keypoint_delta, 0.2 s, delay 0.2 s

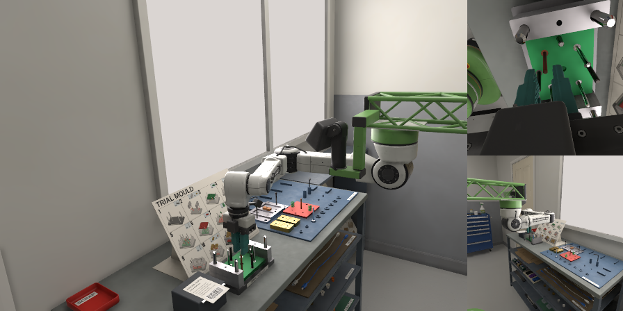R -14 600 1050, -1 100 1, -81 -1 59, 20. Base. Camera 717, -2 26 96, 100 6 0

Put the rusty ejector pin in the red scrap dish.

R500520500 B500500500
